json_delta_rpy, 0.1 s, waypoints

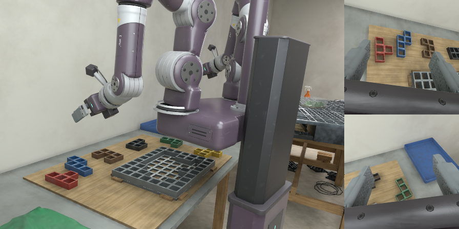R 371 -333 422, 91 -17 -39, -11 -98 17, 94. L 297 307 314, 87 -12 -48, -1 -97 22, 94. Base. Camera -408 768 496, 62 -75 -21, -76 -65 8

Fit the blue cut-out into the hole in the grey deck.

{"right": {"position": {"x": 1.0, "y": -0.2, "z": -0.4}}, "left": {"position": {"x": 7.0, "y": 20.4, "z": -14.2}}, "base": {"forward": -0.1, "left": 0.1, "turn_left": 0.0}}
